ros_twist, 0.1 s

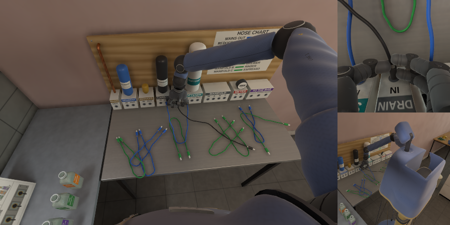R 816 -180 88, 17 0 -99, 21 98 3, 3, tips 0 -16 158, 15 3 160, -15 15 160. Base. Head -9 51. Camera 129 -18 885, 62 -10 -78, -16 -99 0

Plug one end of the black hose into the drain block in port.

twist: {linear: {x: 0.006, y: 0.002, z: -0.003}, angular: {x: 0.00, y: 0.00, z: 0.00}}
gripper: {position: 0.000}
thumb: {thumb_x: 0.000, thumb_y: 0.000, thumb_z: 0.000}
index: {index_x: 0.000, index_y: 0.000, index_z: 0.000}
middle: {middle_x: 0.000, middle_y: 0.000, middle_z: 0.000}
cmd_vel: {linear: {x: 0.000, y: 0.000}, angular: {z: 0.00}}
head: {pan: 0.00, tilt: 0.00}
